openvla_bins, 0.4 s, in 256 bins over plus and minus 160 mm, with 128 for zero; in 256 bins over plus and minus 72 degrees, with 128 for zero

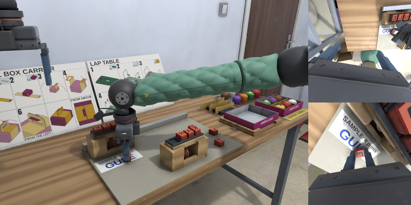R -89 169 725, 1 93 36, -6 -35 93, 27. L -308 -47 505, 1 94 35, 95 -11 28, 110. Camera 1227, -1 -94 -35

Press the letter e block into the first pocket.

137 112 121 128 137 131 0 128 128 128 128 128 128 255
